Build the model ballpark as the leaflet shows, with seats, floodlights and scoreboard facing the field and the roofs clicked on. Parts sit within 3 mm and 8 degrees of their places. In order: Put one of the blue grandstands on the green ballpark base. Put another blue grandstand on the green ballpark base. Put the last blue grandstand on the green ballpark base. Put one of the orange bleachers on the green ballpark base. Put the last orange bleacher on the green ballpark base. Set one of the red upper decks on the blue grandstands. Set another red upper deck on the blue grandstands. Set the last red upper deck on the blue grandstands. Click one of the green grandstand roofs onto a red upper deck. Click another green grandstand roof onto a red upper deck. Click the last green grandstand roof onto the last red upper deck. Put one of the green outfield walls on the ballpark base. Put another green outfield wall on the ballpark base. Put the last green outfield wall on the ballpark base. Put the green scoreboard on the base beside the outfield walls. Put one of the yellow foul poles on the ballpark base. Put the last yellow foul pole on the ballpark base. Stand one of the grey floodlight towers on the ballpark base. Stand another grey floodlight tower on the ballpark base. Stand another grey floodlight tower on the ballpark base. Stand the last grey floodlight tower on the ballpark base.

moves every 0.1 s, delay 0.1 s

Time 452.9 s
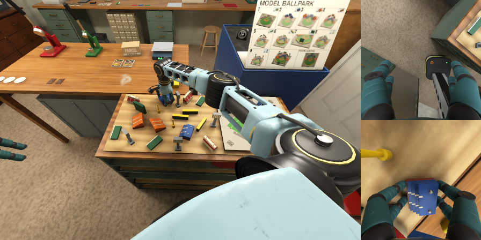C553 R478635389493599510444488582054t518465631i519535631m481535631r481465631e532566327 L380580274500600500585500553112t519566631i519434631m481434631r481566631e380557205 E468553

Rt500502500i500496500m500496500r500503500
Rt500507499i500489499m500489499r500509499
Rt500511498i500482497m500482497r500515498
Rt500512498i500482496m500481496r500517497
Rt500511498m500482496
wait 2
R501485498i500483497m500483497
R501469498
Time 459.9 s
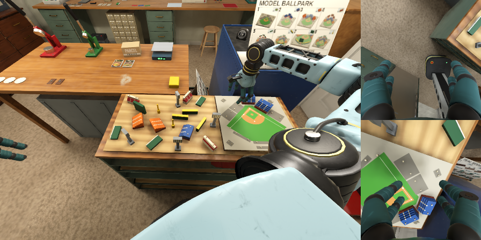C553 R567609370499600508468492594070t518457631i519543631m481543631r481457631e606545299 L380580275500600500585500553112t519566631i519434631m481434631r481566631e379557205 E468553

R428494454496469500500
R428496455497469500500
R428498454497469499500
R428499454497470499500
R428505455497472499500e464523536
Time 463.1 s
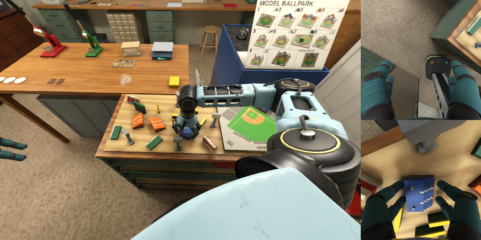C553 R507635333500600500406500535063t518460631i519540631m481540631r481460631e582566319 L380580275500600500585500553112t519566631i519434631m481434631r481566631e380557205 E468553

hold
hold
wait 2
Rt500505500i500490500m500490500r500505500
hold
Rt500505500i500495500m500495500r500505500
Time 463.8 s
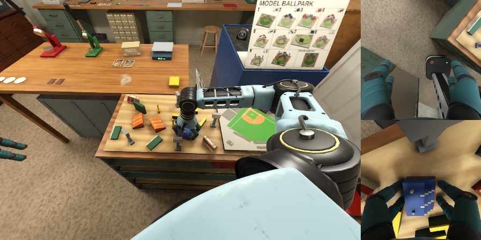C553 R507636333500600500406500535062t518461631i519539631m481539631r481460631e582567319 L380580275500600500585500553112t519566631i519434631m481434631r481566631e380557205 E468553

Rt500505500i500495500m500495500r500505500
Rt500502500i500497500m500497500r500503500
Rt500506499i500490498m500490498r500509499
Rt500510499i500483497m500483497r500515498
Rt500511498i500481496m500481496r500517497
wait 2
R501486500500505500500
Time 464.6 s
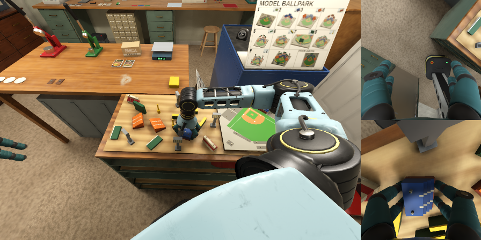C553 R507636333500600500406500535051t518465631i519532631m481532631r481465631e582567319 L380580275500600500585500553112t519566631i519434631m481434631r481566631e380557205 E468553

R502471500500511500500
R504454502500523500500
R509445503500534500500
R517443508500544500500
R525448513500550500500
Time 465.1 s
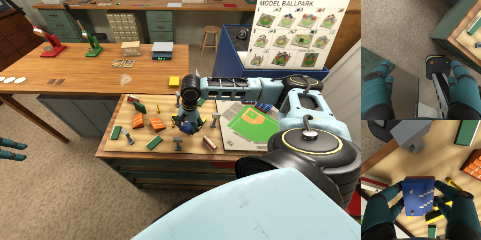C553 R509622334500600500420499559051t518465631i519532631m481532631r481465631e584563319 L380580274500600500585500553112t519566631i519434631m481434631r481566631e380557205 E468553

R534460518499553500500
R541473522499555500500
R546485524499557499500
R547493525500557499500
R547497525500557499500
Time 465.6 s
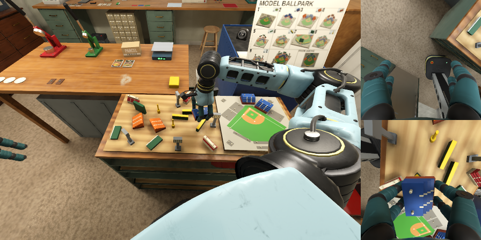C553 R524608342500600500484500599051t518465631i519532631m481532631r481465631e594555313 L380580275500600500585500553112t519566631i519434631m481434631r481566631e380557205 E468553

R546499525500557499500
R545499524500558500500
R545499524501558499500
R545499524501558499500
R545499524501557499500
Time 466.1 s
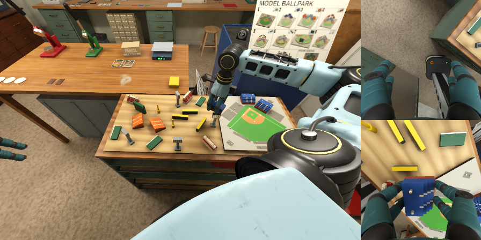C553 R543608353500600499563501578051t518465631i519532631m481532631r481465631e601549305 L380580275500600500585500553112t519566631i519434631m481434631r481566631e379557205 E468553

R545499524501557500500
R546499524500557500500
R548500525500557499500
R549501526500556499500
R548509526501555499500
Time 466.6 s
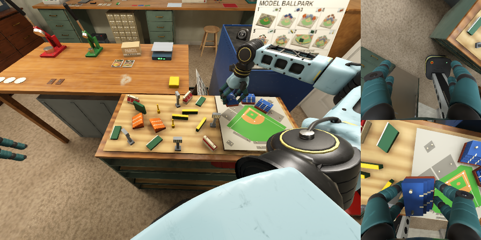C553 R562608364500600499600501506051t518465631i519532631m481532631r481465631e604546301 L380580275500600500585500553112t519566631i519434631m481434631r481566631e379557205 E468553

R546518524501553499500
R538531519501548499500
R529539514501542499500
R517541508501533499500
R509536504501524499500
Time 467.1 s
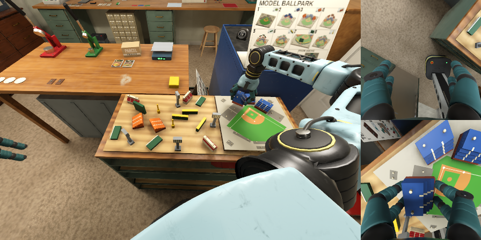C553 R578619373499600499580500440051t518465631i519532631m481532631r481465631e604547302 L380580275500600500585500553112t519566631i519434631m481434631r481566631e379557205 E468553

R503524500501514499500
hold
hold
hold
hold
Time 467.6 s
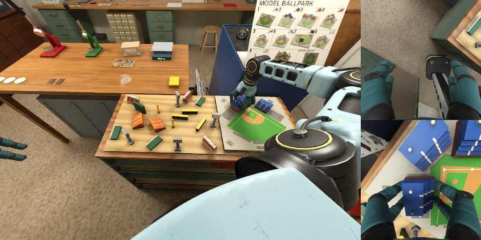C553 R580627374500600500569500427051t518465631i519532631m481532631r481465631e602549304 L380580275500600500585500553112t519566631i519434631m481434631r481566631e379557205 E468553

hold
hold
hold
R499498499
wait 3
R500504499
R500508499499501500500
R500509499
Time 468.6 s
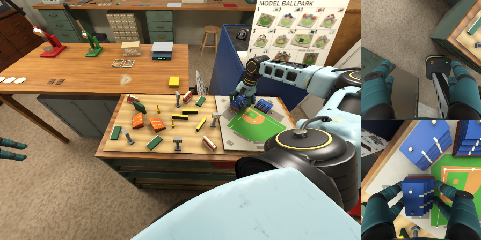C553 R579628374500600500569500427051t518465631i519532631m481532631r481465631e602550304 L380580275500600500585500553112t519566631i519434631m481434631r481566631e379557205 E468553

R499508499
R499508498
R500507498
R500505498
hold
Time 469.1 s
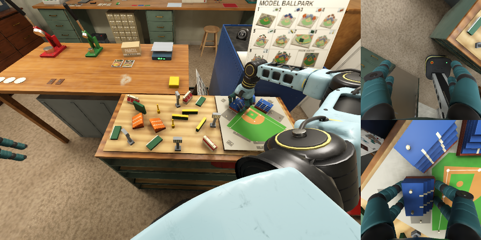C553 R579632374500600499568499427051t518465631i519532631m481532631r481465631e601551305 L380580275500600500585500553112t519566631i519434631m481434631r481566631e379557205 E468553

R500500499
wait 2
R500499499t500505500i500491499m500491499r500509499
R500498499t500499500i500499500m500499500r500499500
R500497499t500498500i500502500m500502500r500498500
R500493499500499500500t500496500i500504500m500504500r500496500
R499482499500498500500t500490500i500512500m500512500r500490500
R496471497500494500500t500486500i500516500m500516500r500486500
